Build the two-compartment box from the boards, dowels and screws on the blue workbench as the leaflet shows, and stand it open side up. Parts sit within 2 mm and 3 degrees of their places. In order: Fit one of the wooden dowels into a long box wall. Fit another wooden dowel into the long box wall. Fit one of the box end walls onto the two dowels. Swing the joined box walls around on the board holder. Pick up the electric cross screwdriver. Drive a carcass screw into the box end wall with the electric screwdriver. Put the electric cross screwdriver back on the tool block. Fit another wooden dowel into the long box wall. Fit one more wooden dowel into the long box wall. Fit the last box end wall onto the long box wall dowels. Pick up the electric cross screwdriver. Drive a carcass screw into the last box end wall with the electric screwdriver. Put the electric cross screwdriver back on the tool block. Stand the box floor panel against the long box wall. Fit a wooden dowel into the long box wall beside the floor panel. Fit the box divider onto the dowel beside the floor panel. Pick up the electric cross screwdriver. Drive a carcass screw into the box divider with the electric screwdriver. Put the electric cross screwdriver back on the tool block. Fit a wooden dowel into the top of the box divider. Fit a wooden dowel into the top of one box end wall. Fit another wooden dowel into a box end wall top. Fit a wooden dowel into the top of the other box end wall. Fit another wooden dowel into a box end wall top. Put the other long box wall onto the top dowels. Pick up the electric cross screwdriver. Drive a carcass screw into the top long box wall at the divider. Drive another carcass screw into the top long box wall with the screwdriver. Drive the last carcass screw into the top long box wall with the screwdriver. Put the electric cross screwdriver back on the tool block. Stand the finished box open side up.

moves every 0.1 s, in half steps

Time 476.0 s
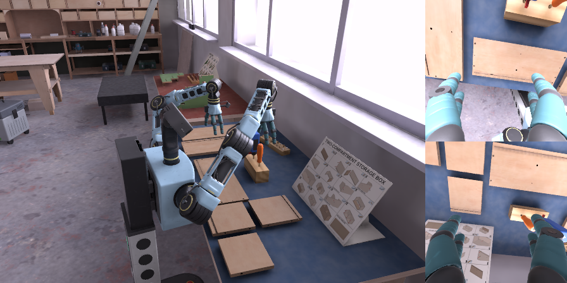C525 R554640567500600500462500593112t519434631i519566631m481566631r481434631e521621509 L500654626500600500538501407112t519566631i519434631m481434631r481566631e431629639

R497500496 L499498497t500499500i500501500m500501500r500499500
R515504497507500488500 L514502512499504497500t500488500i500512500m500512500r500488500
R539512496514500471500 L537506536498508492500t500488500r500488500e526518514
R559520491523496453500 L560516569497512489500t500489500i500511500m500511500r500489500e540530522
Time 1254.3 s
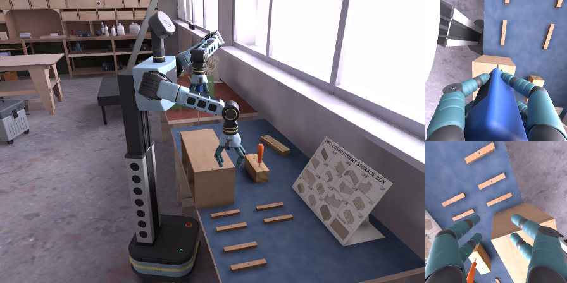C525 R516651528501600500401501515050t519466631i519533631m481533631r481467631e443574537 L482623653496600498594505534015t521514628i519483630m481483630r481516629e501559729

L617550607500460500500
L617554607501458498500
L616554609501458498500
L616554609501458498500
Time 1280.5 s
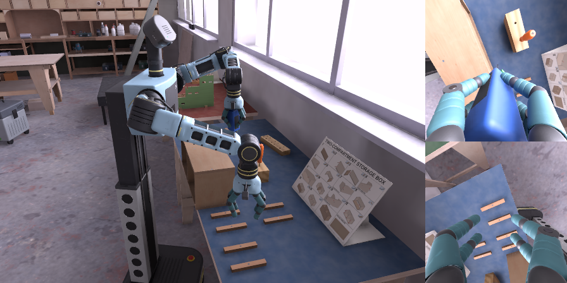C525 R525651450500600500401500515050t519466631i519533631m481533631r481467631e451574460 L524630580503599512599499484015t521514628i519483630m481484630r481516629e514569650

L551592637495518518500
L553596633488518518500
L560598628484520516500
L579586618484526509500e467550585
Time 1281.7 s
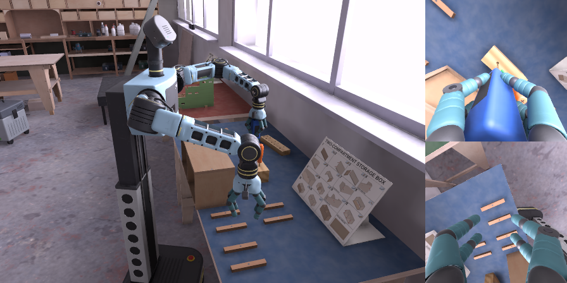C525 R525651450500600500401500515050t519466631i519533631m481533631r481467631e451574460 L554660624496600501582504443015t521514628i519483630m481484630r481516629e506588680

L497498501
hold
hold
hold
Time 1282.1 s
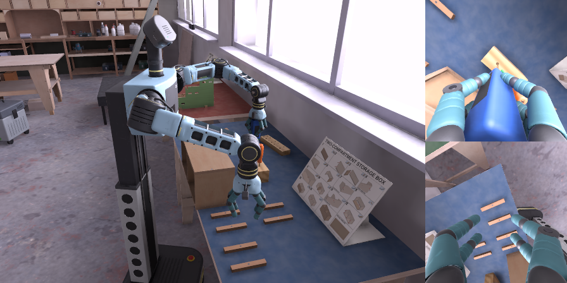C525 R525651450500600500401500515050t519466631i519533631m481533631r481467631e451574460 L554660625496600501582504443015t521514628i519483630m481484630r481516629e506588680

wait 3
L498498499
hold
hold
L497496501
hold
hold
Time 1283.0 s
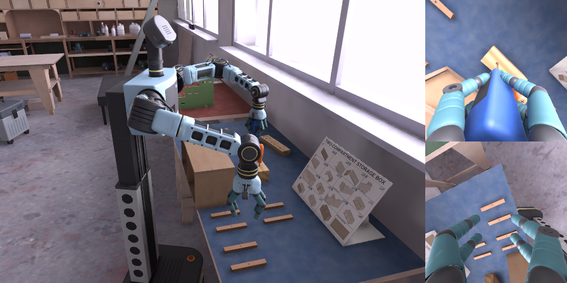C525 R525651450500600500401500515050t519466631i519533631m481533631r481467631e451574460 L554660624496600501582504443015t521514628i519483630m481484630r481516629e506588680

L496510503
L494522503500498500500
L494530503
L496530503
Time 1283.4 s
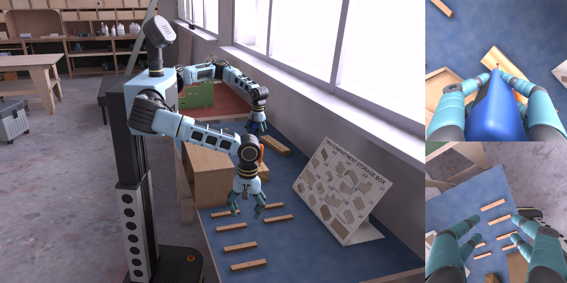C525 R525651450500600500401500515050t519466631i519533631m481533631r481467631e451574460 L554663624496600501582504443015t521514628i519483630m481484630r481516629e507589680

L497530501
L497534501
L497544501
L499554502501500498500
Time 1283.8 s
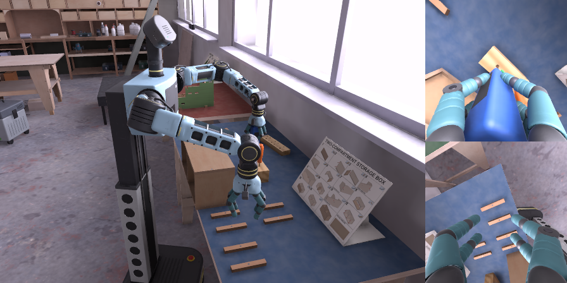C525 R525651450500600500401500515050t519466631i519533631m481533631r481467631e451574460 L554670624496600502582504443015t521514628i519483630m481484630r481516629e507592679

L499554502
L497546501
L496534503
L496522503
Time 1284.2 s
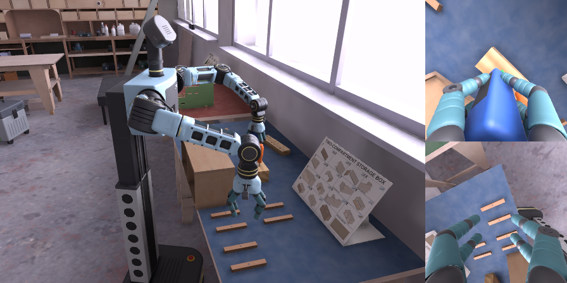C525 R525651450500600500401500515050t519466631i519533631m481533631r481467631e451574460 L554678624496600502582504443015t521514628i519483630m481484630r481516629e508595678

L497512501
L497504501
hold
hold
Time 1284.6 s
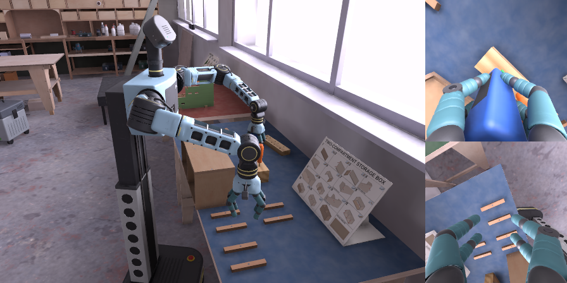C525 R525651450500600500401500515050t519466631i519533631m481533631r481467631e451574460 L554679624496600502582504443015t521514628i519483630m481484630r481516629e508596677

R478514511511518504500t500505500i500495500m500495500r500505500 Lt499479489i500535479m500534479r500466480
R457530520524534506500 L497498501t500501500i500501500m500500499r500500501
R442544527533548511500t500501500i500498500m500498500r500502500 Lt500502500i500498500m500498500r500502500
R436546534538554514500t500513497i500481495m500481495r500520495 Lt499504500i500496500m500496500r500504500
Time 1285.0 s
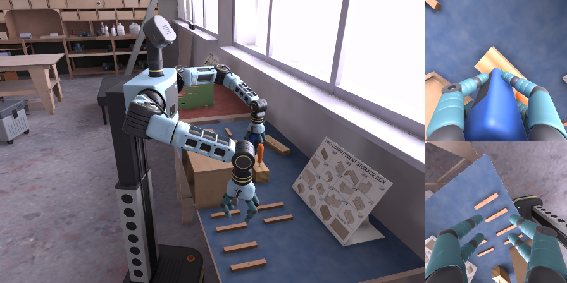C525 R519656453498599512406494533043t519470631i519529631m481529631r481471631e448577458 L554679624497600502582504443021t522516628i519480630m481481630r481519630e508596677

R439544537540558515500t500503499i500496499m500496499r500504499 Lt499511501i500490500m500489500r500510500
R443540542541558518500t500499500i500502500m500502500r500498500 L499494502t498522502i500480500m500480500r500520500
R447538544541558518500i500508502 L499468502t498521502i500482500m500480500r500519500
R450534546541556520500m500505501r500495501 L499436502t498511502i500490501m500489501r500511501e496470507
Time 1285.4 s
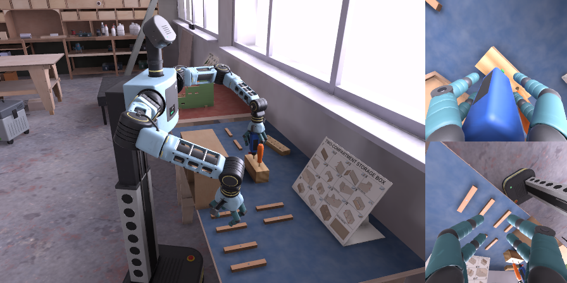C525 R510663460497593535422475558039t519472631i519527631m481527630r481473631e442584456 L554677624497600502582504443059t519538630i519463631m481462630r481537630e508596678

R452530547541556520500e464544494 L498396504m500497501e494454511
R455528549540556522500e463546496 L497370505
R458526548540554522500e461552497 L499356515500502500500i500501500r500499500
R463522548541554525500e463548501 L499350527501506498500m500501500
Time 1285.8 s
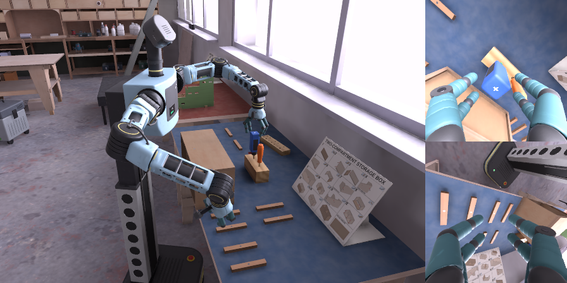C525 R503668468501583556447452571040t519472631i519528631m481528631r481472631e435592455 L554656625498600502582503443061t519538631i519462631m481461631r481538631e506588681

R467518548541552525500 L499354543501508494500
R471516550542552527500 L493364558502506492500
R475514550542552527500 L485400574502490492500
R476514548543552530500 L475446584501472494500
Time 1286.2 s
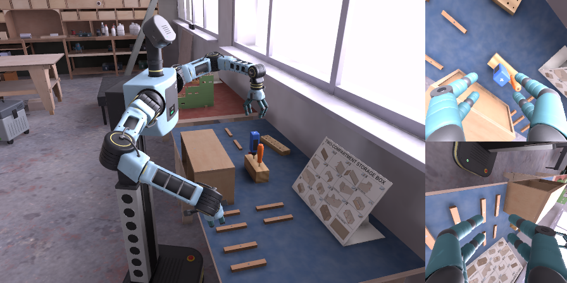C525 R500670475507570571474432569040t519472631i519528631m481528631r481472631e429600456 L554637633502600502581500442060t518538631i519462631m481462631r481538631e499581687

R480512546543550530500 L460506583498454499500
R482512545543548530500 L444550574495442509500
R486510542543546530500 L420568563492438519500
R490510540544546533500 L399564559490440527500
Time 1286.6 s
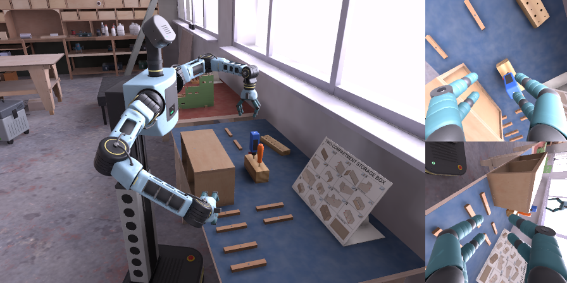C525 R497672483518553583505416553040t519472631i519528631m481528631r481472631e423606457 L546641645499600500594501467060t518538631i519462631m481462631r481538631e489585697

R491510538545546534500 L387542561488440526500
R492510536545544534500 L387524570491440520500
R493510535545544534500 L413516580500442504500
R495508534546542537500 L445516584509448491500
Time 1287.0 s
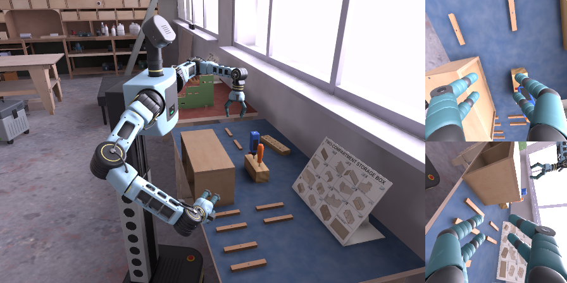C525 R497674490533534588535409522040t519472631i519528631m481528631r481472631e419610459 L527647658491599493600509504060t518538631i519462631m481462631r481538631e472591706

R496510532546540537500 L476516573513458484500
R500512530548540537500 L493514558513470484500
R502514526548538537500 L500508534510482490500
R501516523548538537500 L499504518
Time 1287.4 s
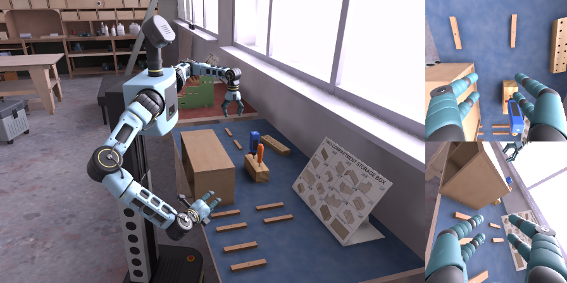C525 R497675494547519586555418487040t519472631i519528631m481528631r481472631e415615462 L526650667500600499598500521060t518538631i519462631m481462631r481538631e462594708

R501518523550536538500
R499518522550534538500
R499520522550534538500
R499522522550532538500
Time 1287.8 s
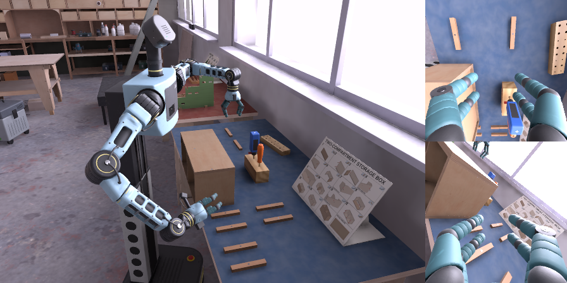C525 R498678498561507579566440455040t519472631i519528631m481528631r481472631e412620465 L526650667500600500598500522060t518538631i519462631m481462631r481538631e461594709

R497526521550532541500
R497526521551530539500
R497530521550530541500
R496532520551528539500
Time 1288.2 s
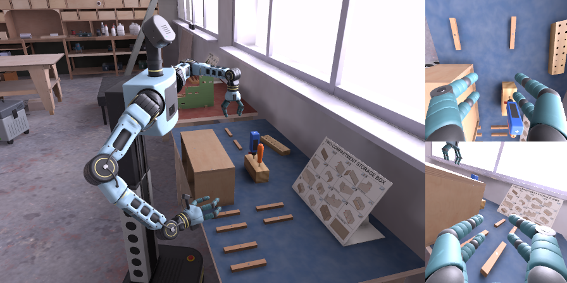C525 R498682501572502570566468433040t519472631i519528631m481528631r481472631e408624469 L526650667500600500598500522060t518538631i519462631m481462631r481538631e461594709

R494530519546526537500
R494526515540522531500
R496518511525514521500
R497510505
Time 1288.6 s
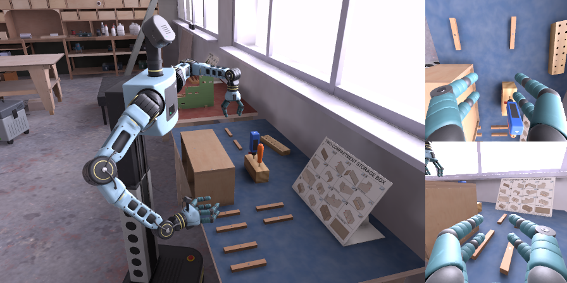C525 R498687503580500560560497420040t519472631i519528631m481528631r481472631e406627472 L526650667500600500598500522060t518538631i519462631m481462631r481538631e461594708

hold
hold
R498500499500500500500
hold
B499502499
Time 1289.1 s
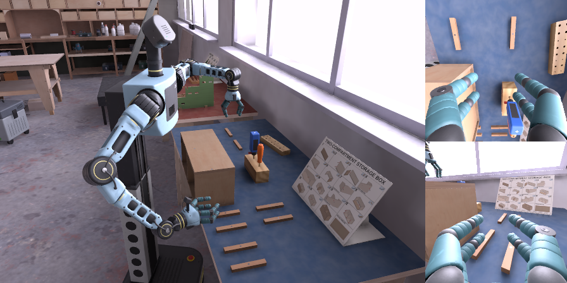C525 R498687503580500559559500420040t519472631i519528631m481528631r481472631e406628472 L526650667500600500598500522060t518538631i519462631m481462631r481538631e461594708

B495507495
B490516489
B484525483
B479533477
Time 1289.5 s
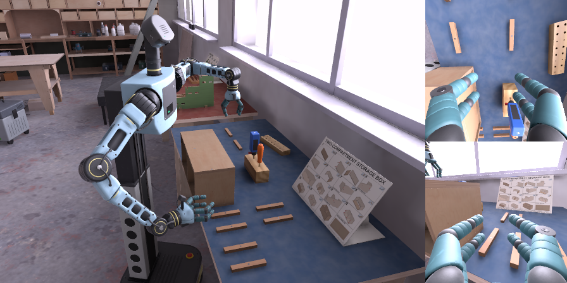C525 R491688508583500556556500417040t519472631i519528631m481528631r481472631e399628479 L526650671500600500598500518060t518538631i519462631m481462631r481538631e462594714

B475540472
B471547468
B468553465
B465556462
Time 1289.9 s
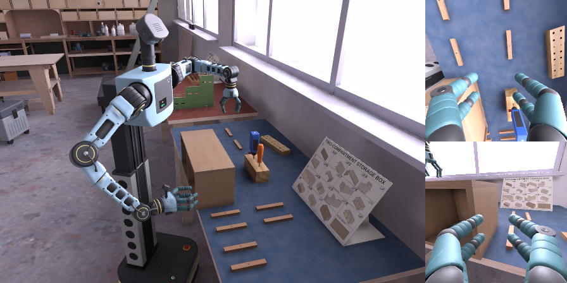C525 R474687524588500548548500412040t519472631i519528631m481528631r481472631e381628502 L524650683500600500600500509060t518538631i519462631m481462631r481538631e465594730

B464559460
B463561459
B464561458
B464560459
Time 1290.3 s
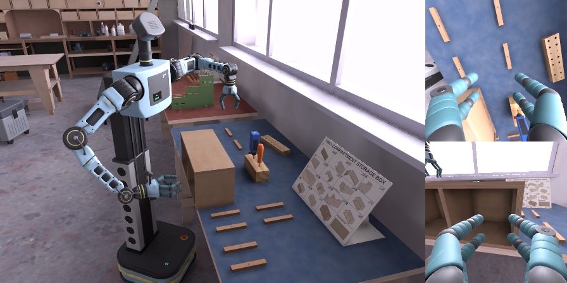C525 R458687544592500539539500408040t519472631i519528631m481528631r481472631e361628535 L524650696500600500600500498060t518538631i519462631m481462631r481538631e471594752

B465557461
B467553464
B471548468
B474542472
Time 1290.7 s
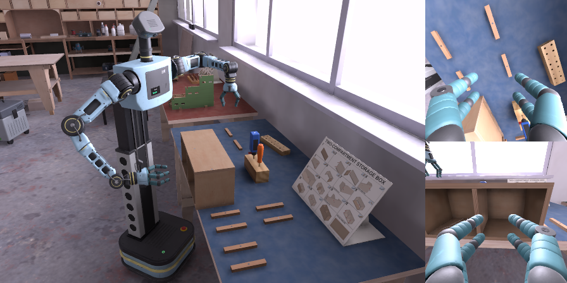C525 R443687565596500529529499404040t519472631i519528631m481528631r481472631e346628566 L525650710500600499599500487060t518538631i519462631m481462631r481538631e478594770

B479534476
B483526481
B488518487
B494510494
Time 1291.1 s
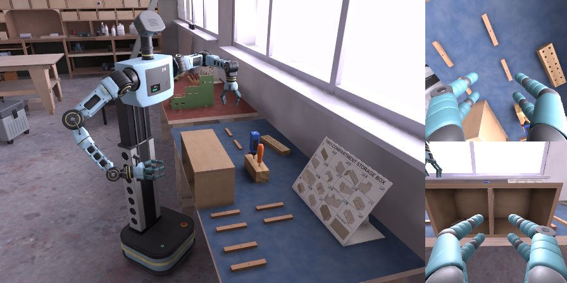C525 R436687578597500523523499403040t519472631i519528631m481528631r481472631e339628584 L526650717500600499598500482060t518538631i519462631m481462631r481538631e483594780

hold
hold
hold
hold
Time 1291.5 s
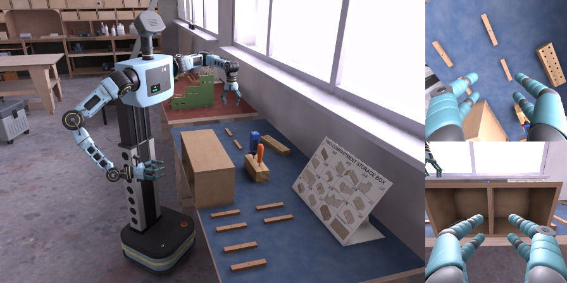C525 R436687577597500523523500403040t519472631i519528631m481528631r481472631e339628585 L527650716500600500598500482060t518538631i519462631m481462631r481538631e483594780

hold
R503500506
R530506516
R562514529
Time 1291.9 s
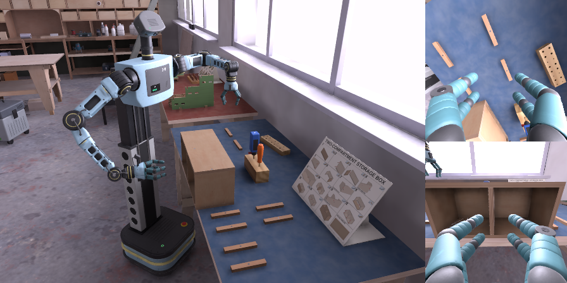C525 R439688579597500523523499403040t519472631i519528631m481528631r481472631e340628585 L526650717500600500598500482060t518538631i519462631m481462631r481538631e483594780

R587522541
R595524547
R584520543
R565514535
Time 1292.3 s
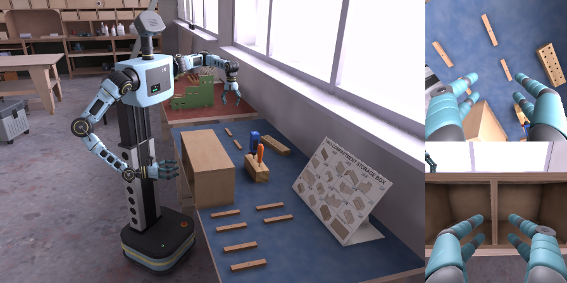C525 R453691585597500523523500403040t519472631i519528631m481528631r481472631e346638587 L527650717500600500598500482060t518538631i519462631m481462631r481538631e483594780

R539508521
hold
hold
hold
hold
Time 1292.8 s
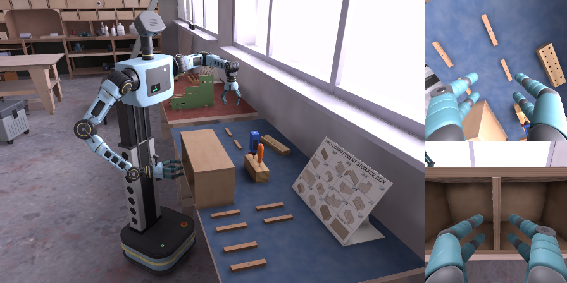C525 R457692587597500523523500403040t519472631i519528631m481528631r481472631e349640588 L527650717500600500598500482060t518538631i519462631m481462631r481538631e483594780

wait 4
R497500496
hold
hold
hold
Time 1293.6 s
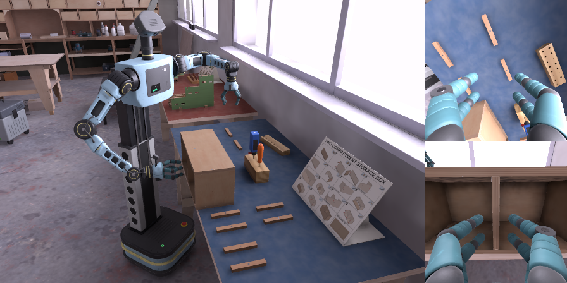C525 R457692587597500523523500403040t519472631i519528631m481528631r481472631e349640588 L527650717500600500598500482060t518538631i519462631m481462631r481538631e483594780

hold
R522500505501500498500t500504500i500495500m500496500r500505500
R546500511
R567500516t500504500m500496500
R575500518t500511497i500482495m500483495r500517495
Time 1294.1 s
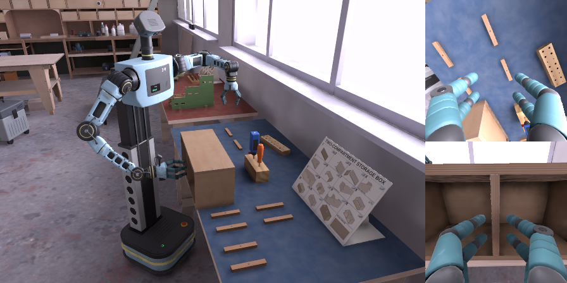C525 R463693588597499523523500403032t519476631i519524631m481525631r481476631e353643588 L526650717500600500598500482060t518538631i519462631m481462631r481538631e483594780

R575500518t500501500i500498500m500498500r500502500
R572498519i500503501m500502501r500497501
R564498517t500496502
R552498513i500504501
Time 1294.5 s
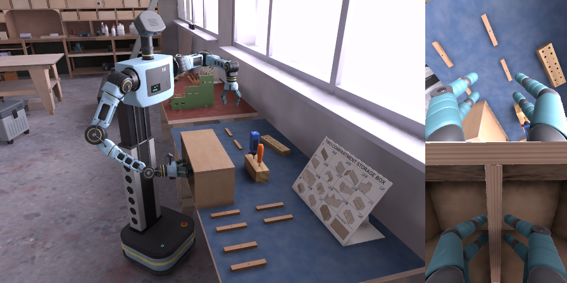C525 R475693591597499523523500403028t519477631i519521631m481521631r481478631e361648589 L527650717500600500598500482060t518538631i519462631m481462631r481538631e483594780

R534498509
hold
hold
hold
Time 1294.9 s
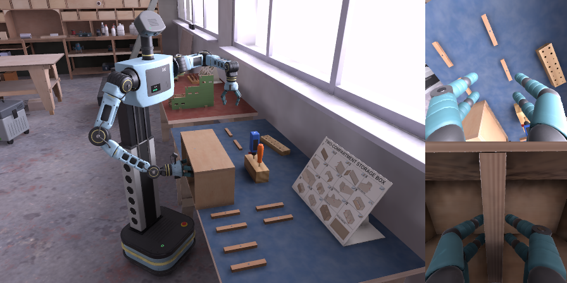C525 R480693592597499523523500403030t519477631i519523631m481523631r481477631e364649589 L527650717500600500598500482060t518538631i519462631m481462631r481538631e483594780

hold
Rt500505500i500495500m500495500r500505500
hold
Rt500506500i500495500m500495500r500505500
Rt500506500i500495500m500495500r500505500
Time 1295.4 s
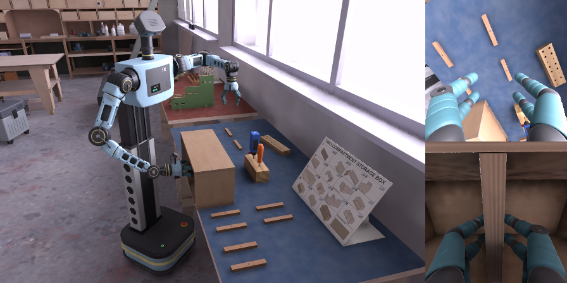C525 R480693592597500523523500403020t519482631i519518631m481518631r481481631e364649589 L527650717500600500598500482060t518538631i519462631m481462631r481538631e483594780

Rt500506500i500495500m500495500r500505500
Rt500503500i500495500m500495500r500505500
Rt500500499i500495500m500495500r500505500
Ri500499500m500498500r500501500
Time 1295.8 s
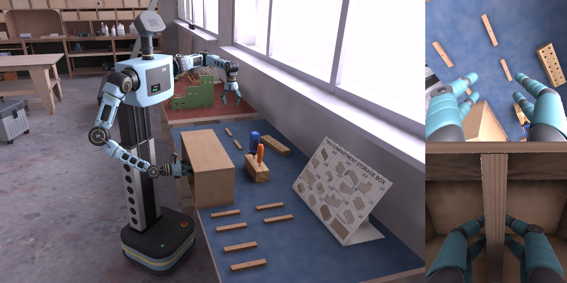C525 R480693592597500523523500403013t519485631i519514632m481514631r481485632e364649589 L527650717500600500598500482060t518538631i519462631m481462631r481538631e483594780

Rt500520491i500474486m500475487r500527486
Rt500535478i500455463m500456464r500546462
Rt500543465i500450440m500450441r500552439
hold
hold
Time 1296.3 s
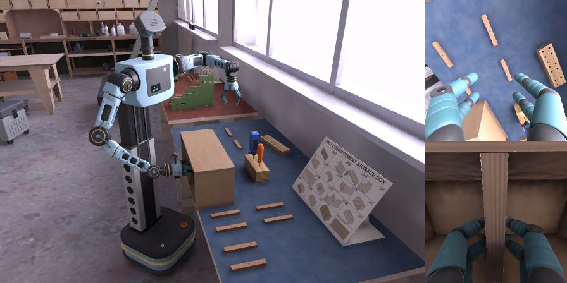C525 R480693592597500523523500403007t519488630i519511630m481511630r481488631e364649589 L527650717500600500598500482060t518538631i519462631m481462631r481538631e483594780

Rt500540467r500550441
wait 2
R507478499499500511500
R517456502497500523500
R527436505493498533500
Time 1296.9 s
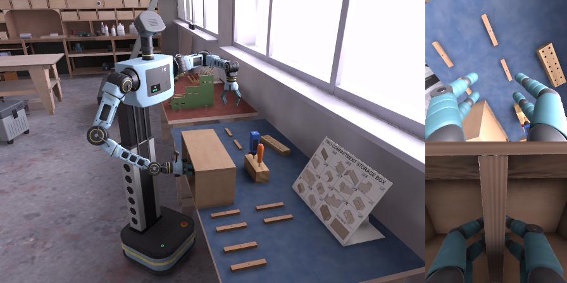C525 R481691592597508523523501403007t518487629i519511630m481511630r481488631e363648587 L527650717500600500598500482060t518538631i519462631m481462631r481538631e483594780

R531424506493498535500
R525422509490498535500
R516412509491498534500
R511414508492498532500
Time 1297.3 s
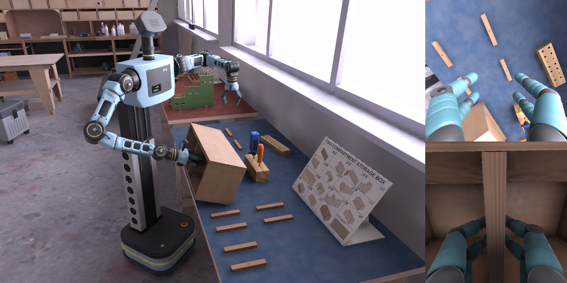C525 R486681593592531522523500403007t518488629i519511630m481511630r481488630e364637573 L527650716500600500598500482060t518538631i519462631m481462631r481538631e483594781

R511422508493498530500
R511440504492498532500
R512450502492498532500
R513456500492500532500e569424458
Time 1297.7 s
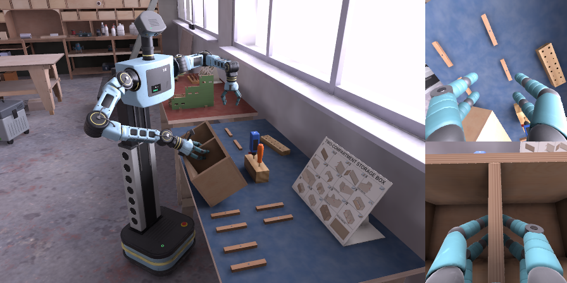C525 R488675594585549521523501403007t518488629i519511630m481511630r481488630e374621559 L527650716500600500598500482060t518538631i519462631m481462631r481538631e483594781

R512458502492498532500e562438470
R511462506492498532500e562450479
R514462508490498531500e562462486
R513468509492498532500e566470492
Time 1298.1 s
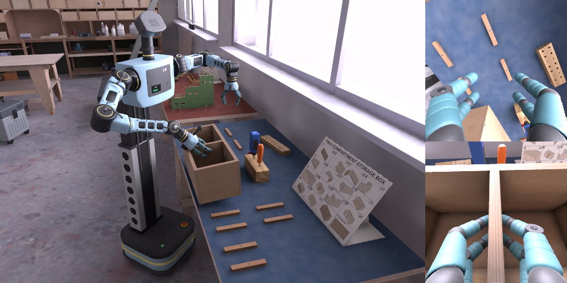C525 R491673594571568517523500403007t518488629i519511630m481511630r481488630e383613555 L527650716500600500598500482060t518538631i519462631m481462631r481538631e482594781

R516470509491498534500e570476497
R517472507491498534500e572478501
R519474508491498534500e577482505
R519478508491498534500e579482509
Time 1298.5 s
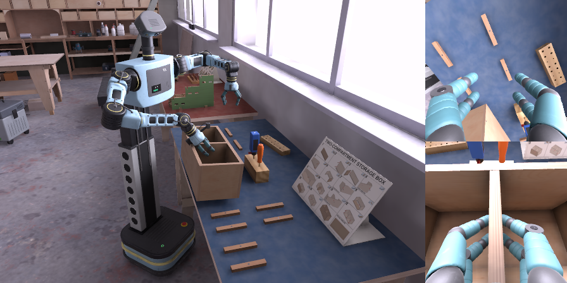C525 R494672594555582514524501403007t518488629i519511630m481511630r481488630e394610555 L527650716500600500598500482060t518538631i519462631m481462631r481538631e482594781

R519480511491498534500e585482515
R520476509490498535500e587484520
R522476510490500535500e590486526
R525478509489500537500e594486533
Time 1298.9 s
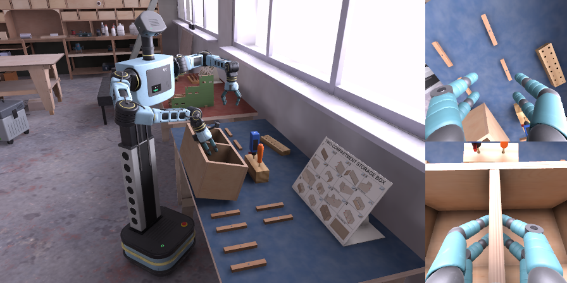C525 R498672595537592510524501403007t518488629i519511630m481511630r481488630e407608557 L527650716500600500598500482060t518538631i519462631m481462631r481538631e482594781

R528482511489500537500e597484539
R530486512489500537500e595490547
R530484512491500534500e591486550
R519482511494500524500e565492540
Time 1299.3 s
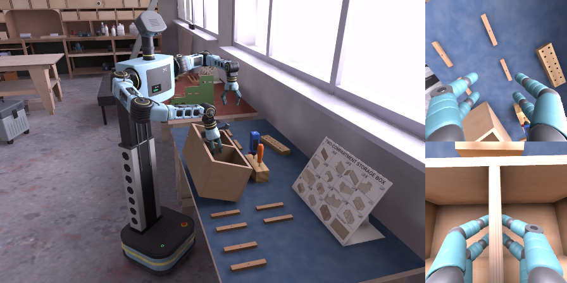C525 R503673597518598505525501403007t518488629i519511630m481511630r481488630e422607564 L527650717500600500598500482060t518538631i519462631m481462631r481538631e482594781

R508480507495500513500e541490525
R498482504e517496511
Re511494506
hold
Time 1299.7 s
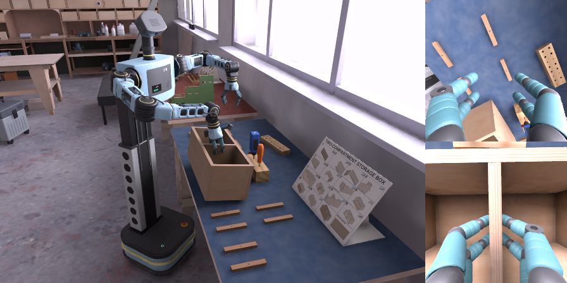C525 R505673597515599504525500403007t518488629i519511630m481511630r481488630e426606566 L527650717500600500598500482060t518538631i519462631m481462631r481538631e482594781

hold
hold
hold
hold
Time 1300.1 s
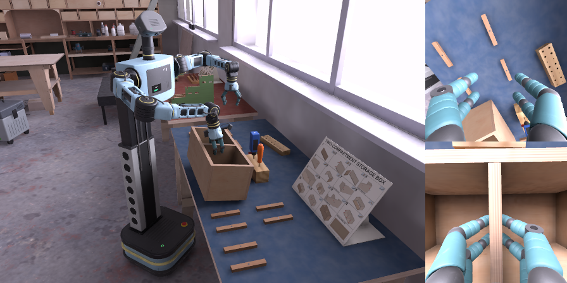C525 R505673597514599504525500403007t518488629i519511630m481511630r481488630e426606566 L527650717500600500598500482060t518538631i519462631m481462631r481538631e482594781

R492480502
R489478503
R489476503499500502500
hold
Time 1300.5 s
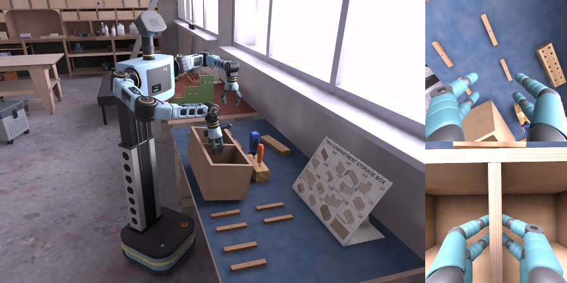C525 R504673597514599504525500403007t518488629i519511630m481511630r481488630e426606566 L527650717500600500598500482060t518538631i519462631m481462631r481538631e482594781

hold
hold
R493482501502500492500
R490482501504500484500e477498483
